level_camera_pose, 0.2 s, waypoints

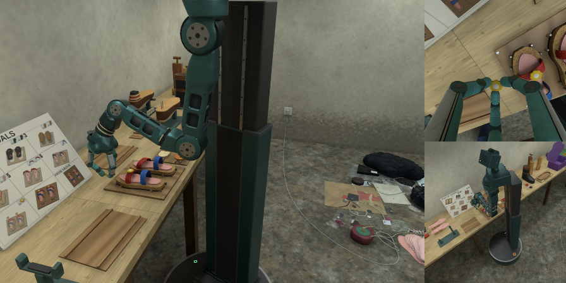R -376 562 906, -1 100 -1, 97 1 25, 20, tips 0 -17 152, 17 10 152, -16 9 152. Base. Camera 1465, 0 44 90, 100 0 0
R406641477499600499597501525020t500500500i500500500m500500500 B500500500

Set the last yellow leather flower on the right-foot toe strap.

R414640491499600500599501516005t500508496i490494495m510494495
